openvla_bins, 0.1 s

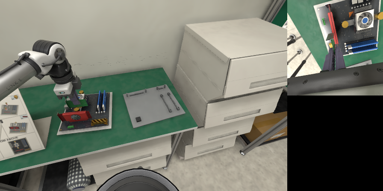R -285 23 566, -2 68 73, -15 -72 68, 4. Base. Camera 596, 0 -69 -72

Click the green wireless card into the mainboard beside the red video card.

114 142 131 128 129 128 0 128 128 128
